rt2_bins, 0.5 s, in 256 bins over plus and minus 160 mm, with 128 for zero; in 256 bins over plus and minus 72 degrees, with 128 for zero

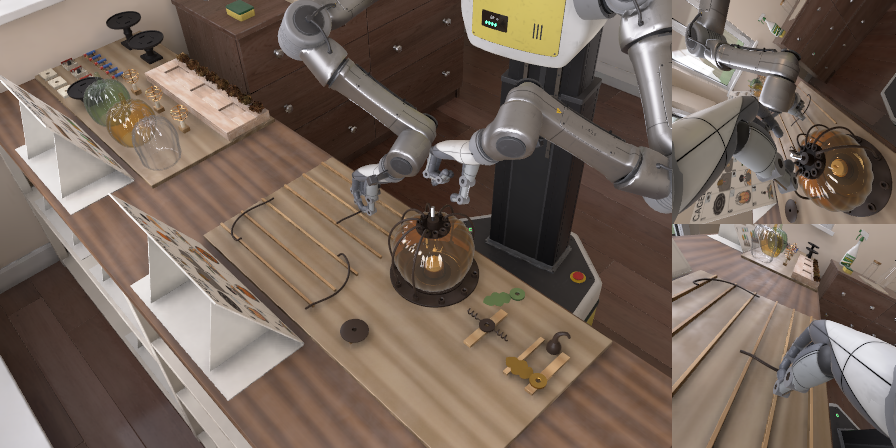R 510 -157 831, 21 -5 -98, -30 -95 -2, 0, tips 19 44 123, 20 57 124, 7 47 73, -11 45 65. L 542 87 1026, 26 -16 -95, 26 96 -8, 25, tips 15 -22 122, 17 -79 124, 7 -47 80, -11 -44 71. Base. Camera 1386 620 1903, -51 -51 -69, -63 77 -10

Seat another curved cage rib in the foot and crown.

0 99 148 149 138 146 74 255 128 131 126 129 126 127 128 129 126 128 129 125 174 75 185 134 125 160 193 128 128 128 128 128 128 128 128 128 128 128 128 128 128 128
